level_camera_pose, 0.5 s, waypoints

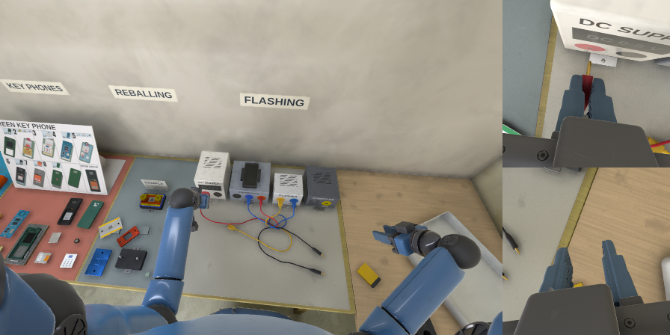R 420 736 278, -24 83 51, 91 0 42, 34. L -192 824 440, 5 88 47, 100 0 -10, 10. Base. Camera 896, 0 81 59, 100 0 0
R605684319476583551591500542034 L452706360505588547600500490010 B500500500

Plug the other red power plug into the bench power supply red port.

L452711364504588547600500490000
